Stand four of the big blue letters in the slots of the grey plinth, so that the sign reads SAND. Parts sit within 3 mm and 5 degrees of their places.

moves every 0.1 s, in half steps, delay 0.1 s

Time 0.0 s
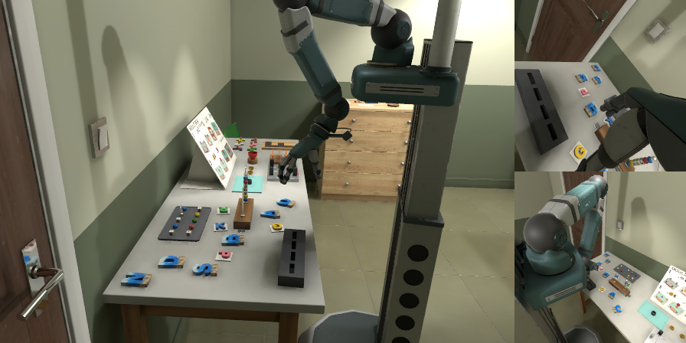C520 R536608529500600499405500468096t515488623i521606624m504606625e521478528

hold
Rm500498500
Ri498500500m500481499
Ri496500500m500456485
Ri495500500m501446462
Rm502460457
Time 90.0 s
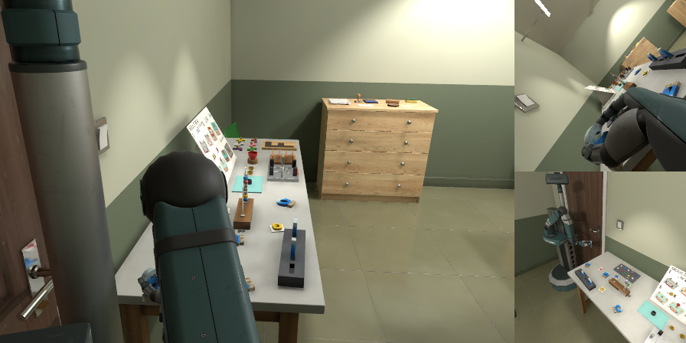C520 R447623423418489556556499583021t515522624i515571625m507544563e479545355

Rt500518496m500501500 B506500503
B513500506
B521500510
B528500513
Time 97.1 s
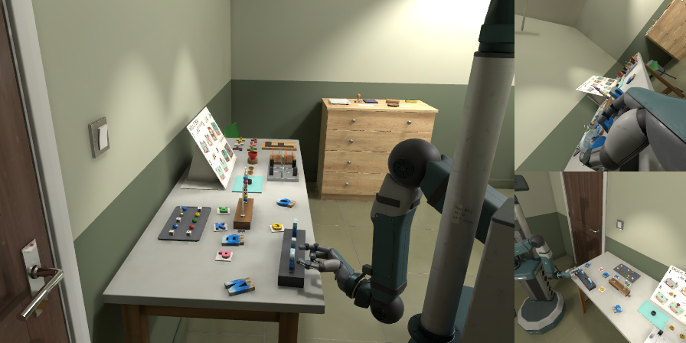C520 R535638471402488517517496598031t515515624i515579625m507543574e581560433

R537470524503512463500
R527470538503512451500
R520472543503508447500
R516476542502506445500
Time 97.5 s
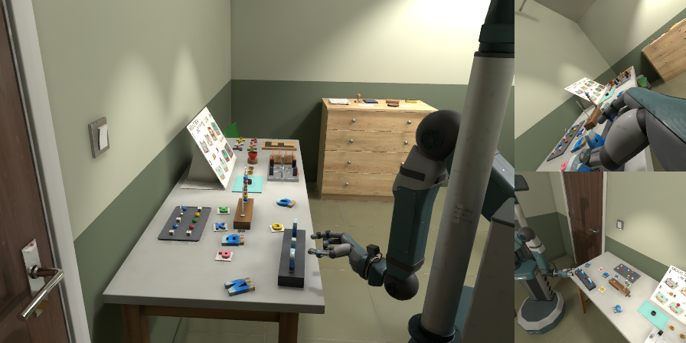C520 R541633478405519525522487597031t515515624i515579625m507543574e593542428

R515478540502502443500
R515478540500498443500
R517478540498496443500
R515478540496492444500
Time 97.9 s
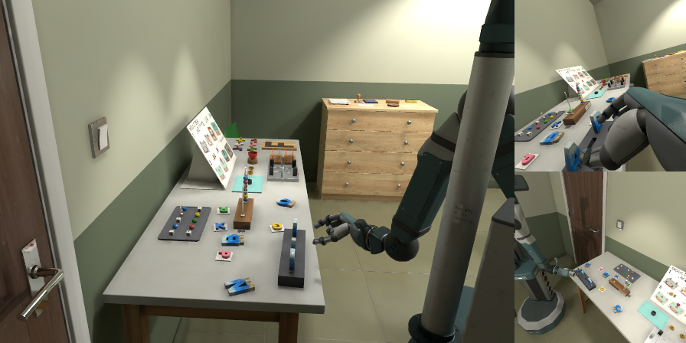C520 R545630487423560523512478597031t515515624i515579625m507543574e605529417

R515480540494488444500
R517482540494486444500
R520482541492482446500
R520480543490480447500
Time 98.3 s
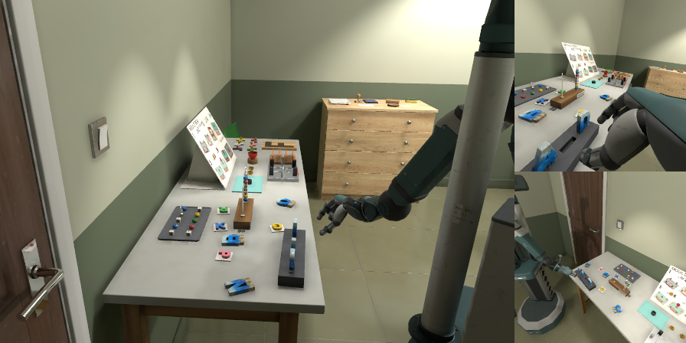C520 R549627494447584514496481598031t515515624i515579625m507543574e611524411

R520482543489478449500
R522482543488478455500
R522484541489480461500
R521488535491484471500
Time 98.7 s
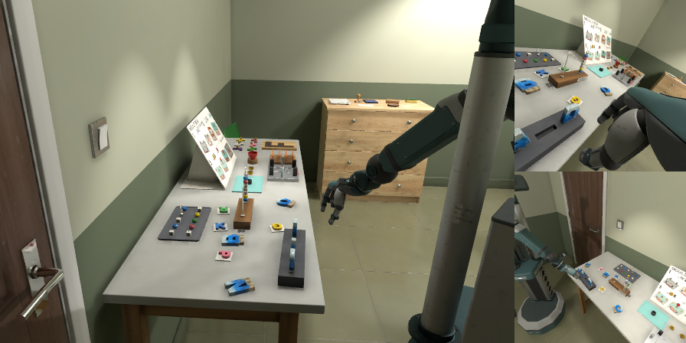C520 R554623504479598499474495596031t515515624i515579625m507543574e612524413

R517490527492488479500
R511494518496492489500
hold
R502500502500500500500
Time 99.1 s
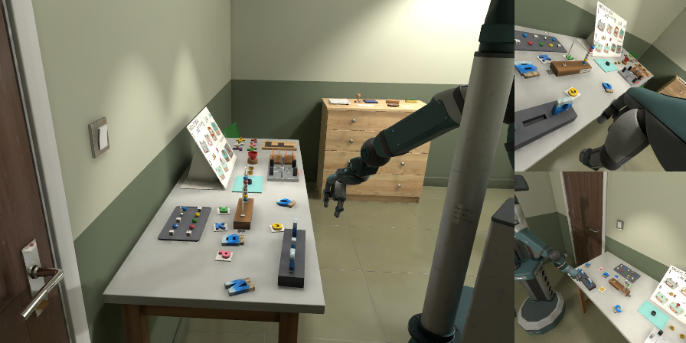C520 R557623507487599496469500595031t515515624i515579625m507543574e612526416

hold
hold
B497500501
B488500504
B475500509
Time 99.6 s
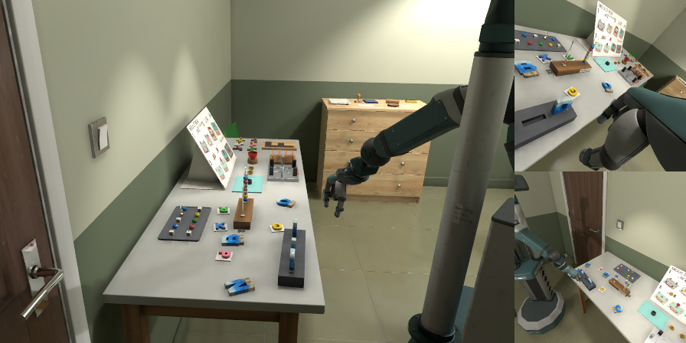C520 R556623506486599496469500595031t515515624i515579625m507543574e610526414

R497498496 B462499515
B452499519
B444499520
B439499521
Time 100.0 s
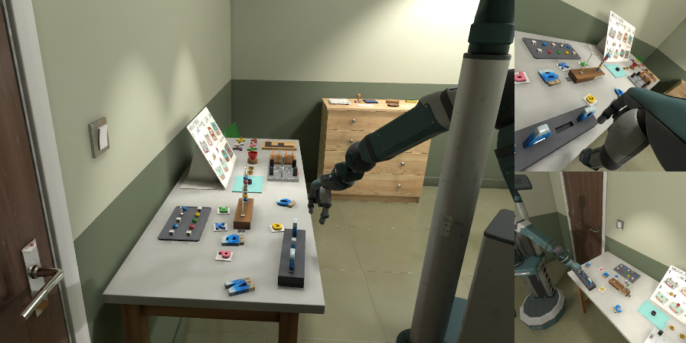C520 R538623490487599495465500594031t515515624i515579625m507543574e595526400

B436499523
B437498523
R500500500 B440499522
B447499518
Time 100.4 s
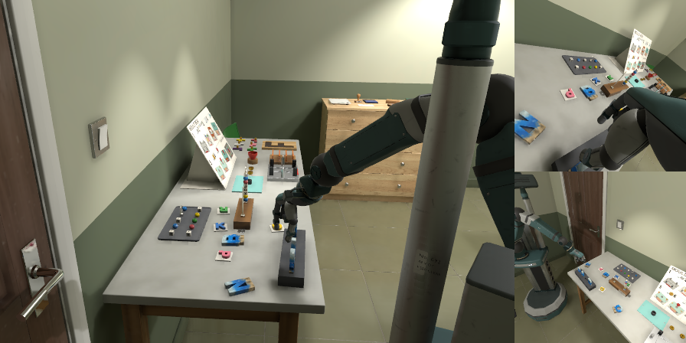C520 R511623464487599495459500591031t515515624i515579625m507543574e575526378

R502500502 B456499515
B467499513
B479500507
hold
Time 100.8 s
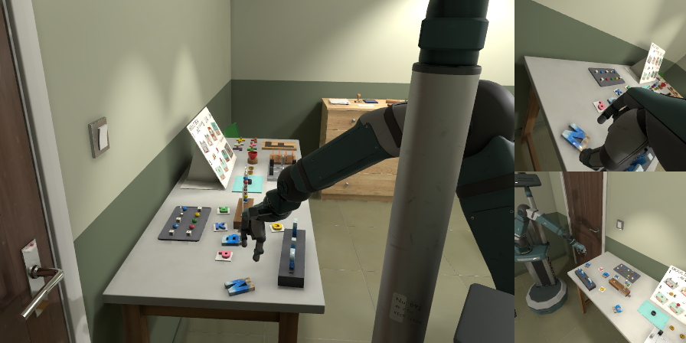C520 R495623447487599494455500589031t515515624i515579625m507543574e564526365

hold
hold
hold
R498502500t500499500i500501500
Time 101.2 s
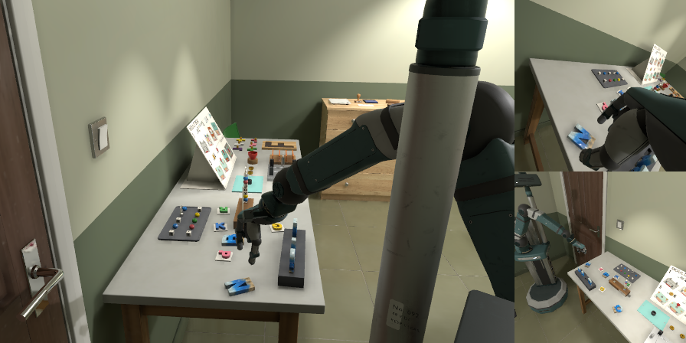C520 R495623446487599494455500589031t515515624i515579625m507543574e564526365

R494518510t500496500i500503500
R486538520
R475562531
R469578539
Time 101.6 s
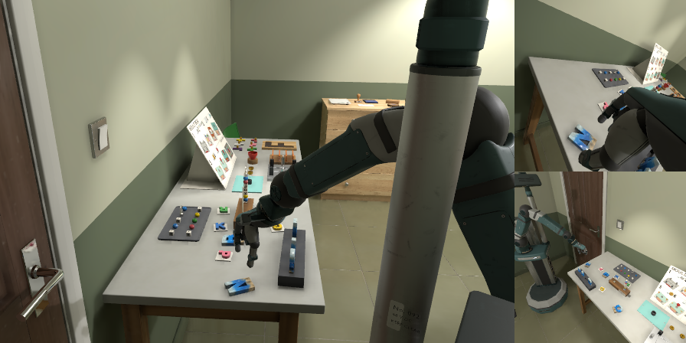C520 R493628449487599494455500589035t515512624i515581625m507543574e560530371

R471586539
R475580533500502502500
R484562520
R492544512
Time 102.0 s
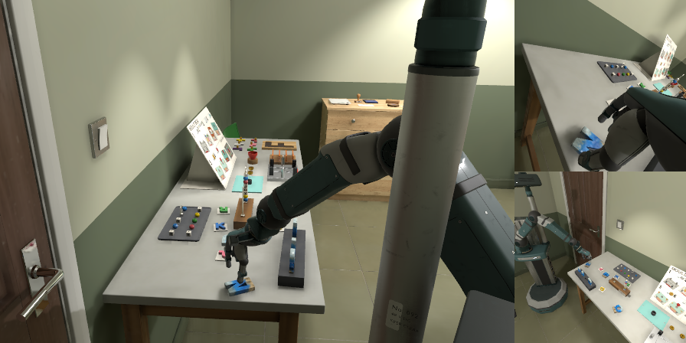C520 R487645457487599493455500590036t515512624i515582625m507543574e552541381

R498522504
R500506502
hold
hold
R500516498
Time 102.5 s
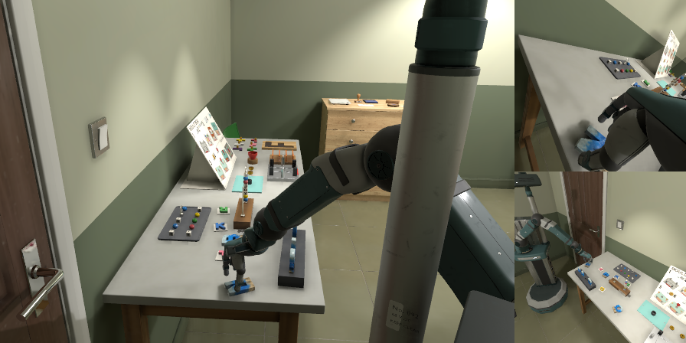C520 R486649458487599494456500590036t515512624i515582625m507543574e551543382

R500528498
R498528500
R498518500
R500510498
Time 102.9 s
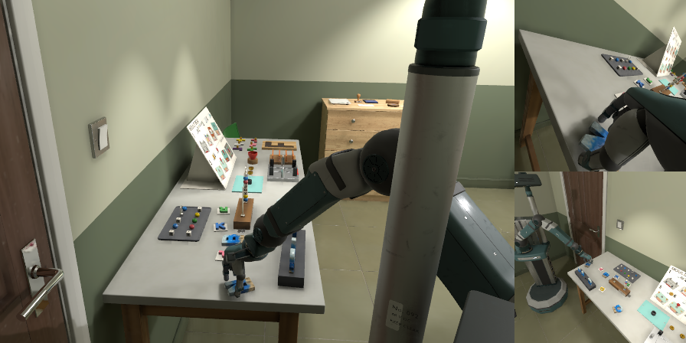C520 R486655458487599494455500590036t515512624i515582625m507543574e550546384

hold
hold
Rt500506500i500495500
hold
Ri500495500
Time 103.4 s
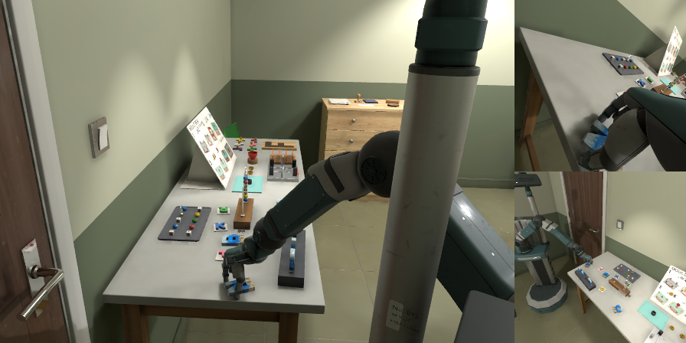C520 R486655457487599494455500590032t515514624i515579625m507543574e549546384

Rt500504500i500495500
Rt500504500i500495500
Rt500504500i500495500
hold
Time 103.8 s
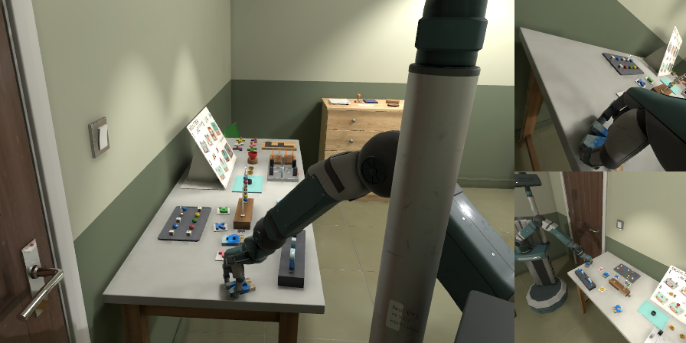C520 R486655457487599494455500590026t515517625i515573626m507543573e549546384

Rt500510498i501490498m500500498
Rt501518497i502484496m500500497
Rt501518496i502483495m500500497
R500492500t501520496i502482496m500500497
R500478500m500500497
R502456498500502502500m500500497
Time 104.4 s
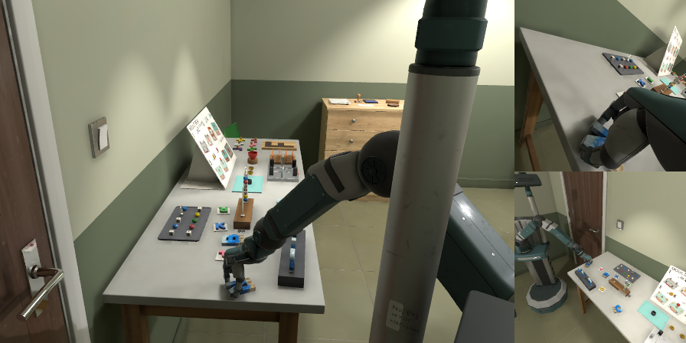C520 R486654457487599494455500590024t515519624i515572625m507543569e550545383

R502436494500504504500m500500497
R504424488502512514500
R506424478503524530500m500500497
R507428470503532542500
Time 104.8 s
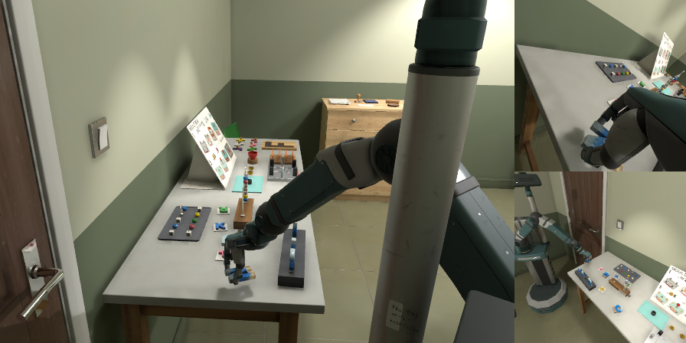C520 R486638455475597497465494593024t515519624i515572625m507543566e555536376

R509436464501532546500
R509446460499530548500m500501498
R509452456497528550500
R509456456497526552500
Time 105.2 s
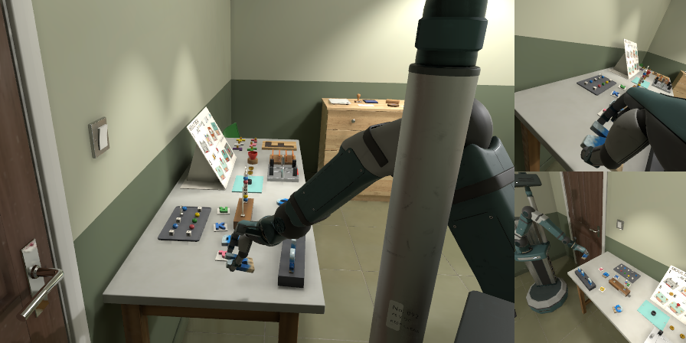C520 R487627448447584505488486598024t515519624i515572625m507544563e562527366

R509458458497522552500
R509460458495520552500
R507460458493516554500
R507458456493514556500
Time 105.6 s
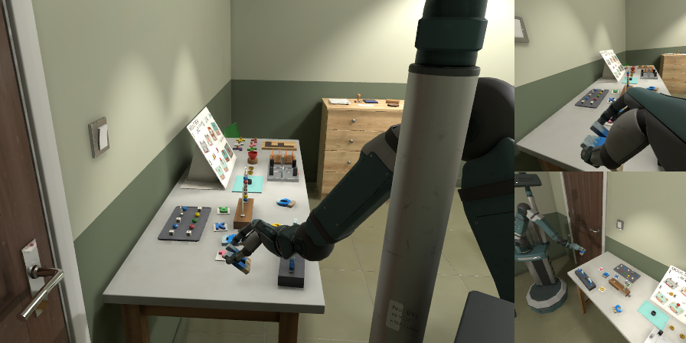C520 R488617440420558514509489599025t515519624i515572625m507544563e565523361

R507456454491510556500
R507456456491506552500
R507458460493504546500
R505464466495500536500
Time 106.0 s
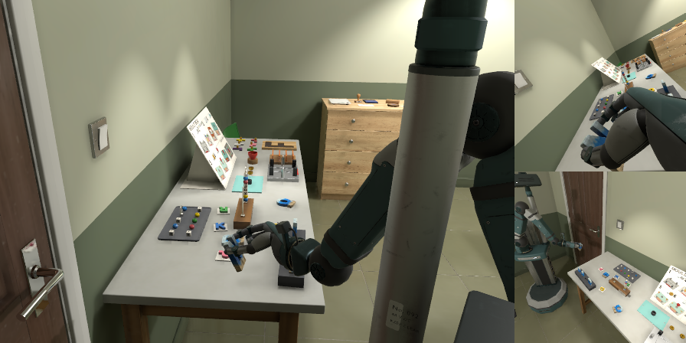C520 R489606430405524518518500598025t515519624i515572625m507544563e566522357

R503470472495498526500
R502480480496498516500
hold
hold
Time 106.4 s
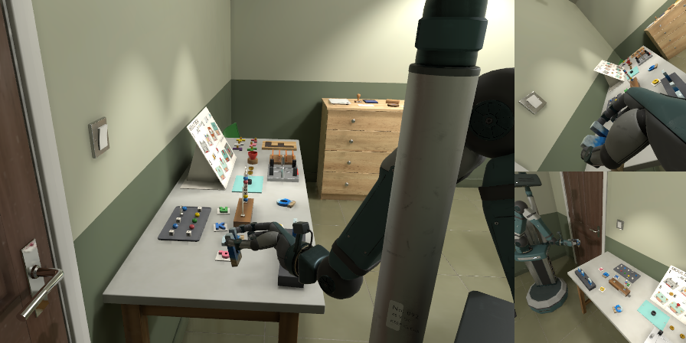C520 R490600425402508517517507598025t515519624i515572625m507544563e567521355

hold
hold
B503500500
B510500500
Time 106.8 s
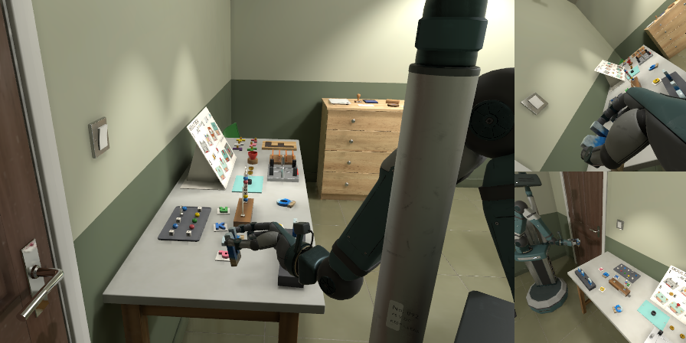C520 R490600425402508517517506598025t515519624i515572625m507544563e567521356

B520500499
B531500497
B541500495
B550500495
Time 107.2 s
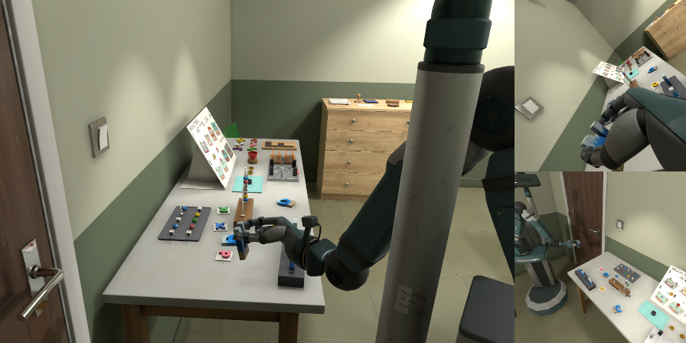C520 R499600438402508517518506598025t515519624i515572625m507544563e574521366

B557499495
B562499495
B565500497
B568500499
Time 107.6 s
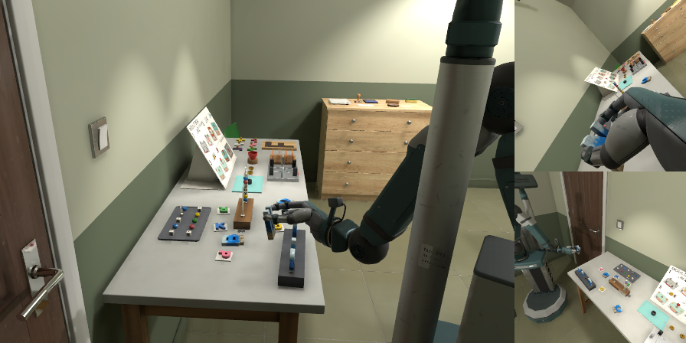C520 R514600458402508518519506598025t515519624i515572625m507544563e590521387

B568500497
B566499496
B562499496
B557500498
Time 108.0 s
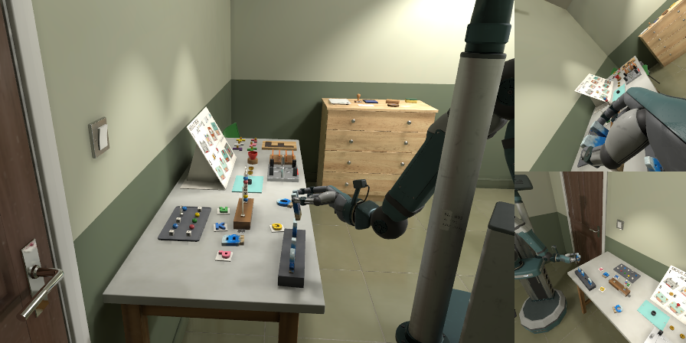C520 R534600484402508519520506598025t515519624i515572625m507544563e607521410

B550500499
B542500498
B533500498
B523500499
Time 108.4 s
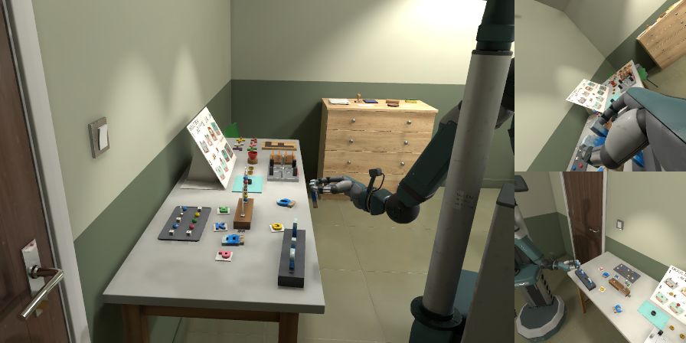C520 R544600497402508520520507598025t515519624i515572625m507544563e619521425

B511500499
hold
hold
hold
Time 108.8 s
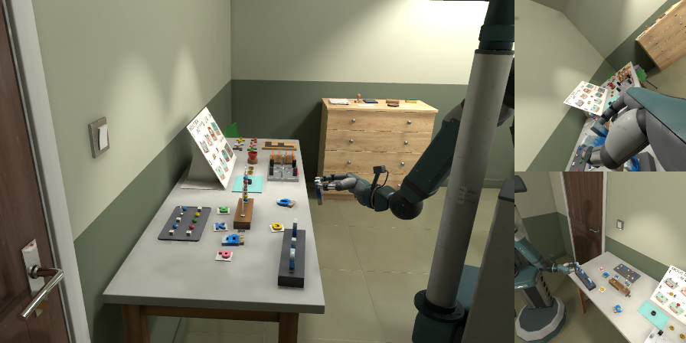C520 R545600499402508520520506598025t515519624i515572625m507544563e620521427

hold
hold
R498502500
R492518500502498502500
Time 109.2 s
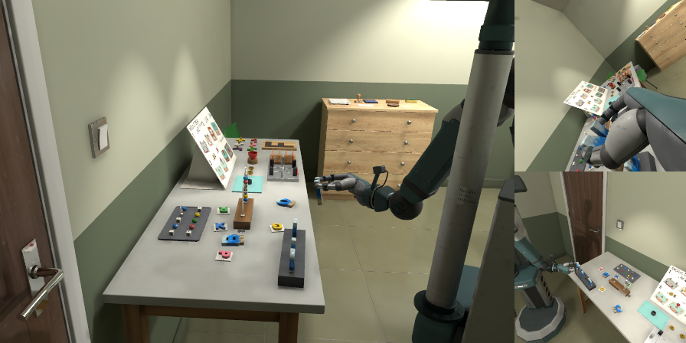C520 R545600499402508520520506598025t515519624i515572625m507544563e620521427

R482538501504498506500
R470562502507496512500
R462582502511494515500
R458596504513494517500
